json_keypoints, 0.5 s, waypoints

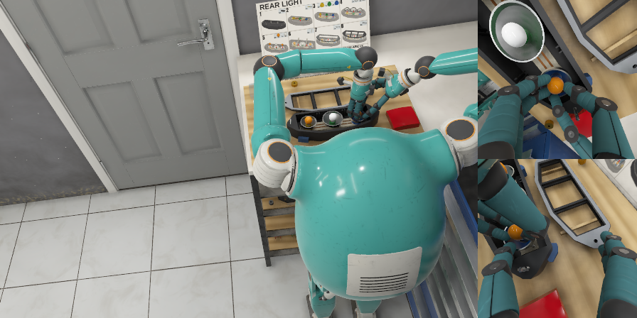R 446 -123 946, 23 64 -74, 94 -33 1, 126, tips 0 -75 145, 12 74 147, -12 74 147. L 396 -75 950, -1 0 -100, 79 -61 -1, 18, tips 0 17 144, 12 -18 146, -12 -17 146. Base. Camera -637 251 2099, 61 7 -79, -5 -99 -12
{"right": {"points": [418.8, -199.5, 1034.4, 377.4, -98.9, 945.6, 515.3, -147.1, 946.8], "thumb": [0.0, -75.2, 145.3], "index": [11.5, 73.9, 147.0], "middle": [-11.5, 74.2, 146.8]}, "left": {"points": [396.7, -75.7, 1069.7, 410.5, -86.7, 949.5, 380.7, -63.8, 949.9], "thumb": [0.0, 17.1, 144.1], "index": [11.5, -17.6, 145.8], "middle": [-11.5, -17.5, 145.7]}, "base": [0.0, 0.0, 0.000]}

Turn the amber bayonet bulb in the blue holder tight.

{"right": {"points": [418.6, -199.9, 1032.1, 378.5, -99.6, 942.3, 516.2, -148.3, 945.2], "thumb": [0.0, -71.0, 147.3], "index": [11.5, 74.1, 147.2]}, "left": {"points": [398.4, -76.9, 1071.3, 411.1, -86.5, 951.0, 382.2, -64.9, 951.6], "thumb": [0.0, 16.5, 143.9], "index": [11.5, -16.8, 145.7], "middle": [-11.5, -16.2, 145.3]}, "base": [0.0, 0.1, 0.000]}
